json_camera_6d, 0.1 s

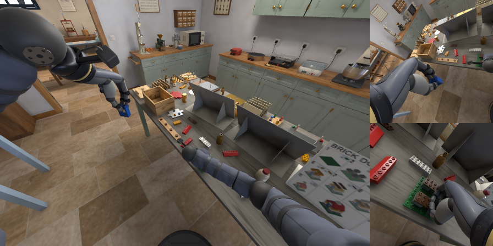R 93 227 758, -1 72 70, 79 -42 44, 0, tips 17 39 105, 20 51 105, 7 43 74, -10 40 66, -21 39 60. L -203 -57 398, 0 73 69, -14 68 -72, 10, tips 15 -33 124, 24 -58 126, 6 -59 125, -10 -43 56, -22 -42 51. Base. Head 0 43. Camera 710, 0 -73 -68
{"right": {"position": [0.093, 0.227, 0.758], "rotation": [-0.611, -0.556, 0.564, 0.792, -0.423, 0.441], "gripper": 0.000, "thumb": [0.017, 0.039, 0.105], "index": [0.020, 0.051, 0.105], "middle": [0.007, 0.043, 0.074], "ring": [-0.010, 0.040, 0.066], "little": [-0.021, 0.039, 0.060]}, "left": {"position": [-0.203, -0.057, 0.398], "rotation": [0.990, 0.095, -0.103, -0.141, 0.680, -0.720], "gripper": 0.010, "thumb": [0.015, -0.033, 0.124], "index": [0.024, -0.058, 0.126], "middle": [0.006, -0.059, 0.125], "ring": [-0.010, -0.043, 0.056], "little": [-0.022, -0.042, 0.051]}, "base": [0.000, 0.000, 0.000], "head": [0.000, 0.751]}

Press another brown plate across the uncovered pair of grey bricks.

{"right": {"position": [0.094, 0.234, 0.761], "rotation": [-0.612, -0.538, 0.579, 0.791, -0.417, 0.449], "gripper": 0.000, "thumb": [0.018, 0.040, 0.107], "index": [0.019, 0.053, 0.108], "middle": [0.007, 0.043, 0.074], "ring": [-0.010, 0.040, 0.067], "little": [-0.021, 0.039, 0.060]}, "left": {"position": [-0.203, -0.060, 0.402], "rotation": [0.990, 0.094, -0.103, -0.139, 0.675, -0.724], "gripper": 0.000, "thumb": [0.018, -0.054, 0.117], "index": [0.022, -0.046, 0.121], "middle": [0.005, -0.050, 0.120], "ring": [-0.010, -0.043, 0.055], "little": [-0.022, -0.042, 0.051]}, "base": [0.000, 0.000, 0.001], "head": [0.002, 0.751]}
